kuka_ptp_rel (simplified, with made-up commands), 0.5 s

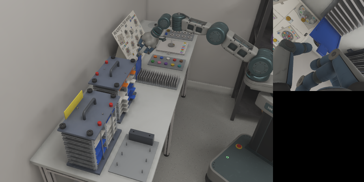R joints 61 9 59 36 -9 52 -91, 412 -760 182, 28 -46 -84, 86 51 0, 42, tips 0 -33 158, -11 0 137, 0 28 157, 23 0 98. Torso joints 578. Base. Camera 1333 257 951, -52 -59 -62, -75 66 1

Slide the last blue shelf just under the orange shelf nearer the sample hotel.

PTP_REL {A1 -0.38, A2 0.63, A3 0.23, A4 1.66, A5 0.15, A6 -1.86, A7 -0.50}
GRIP(42.8)
